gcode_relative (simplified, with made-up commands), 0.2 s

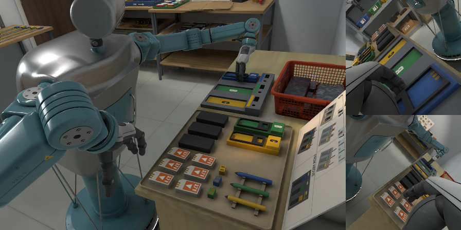R 449 -311 951, 0 -1 -100, -11 99 0, 96, tips 15 -12 123, 21 106 124, 4 106 125. L 497 535 781, 1 1 -100, 2 100 1, 53, tips 15 -11 124, 21 -79 125, 4 -80 125. Base. Camera 734 -608 1317, -40 74 -54, 90 42 -9

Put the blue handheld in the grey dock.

T2 G91 G1 X0.0 Y-0.2 Z0.1 A0.0 B0.0 C0.0 S56.4
T2 M100 (thumb) -0.1 6.6 0.4
T2 M100 (index) 0.2 -5.1 0.3
T2 M100 (middle) 0.1 -3.7 0.3
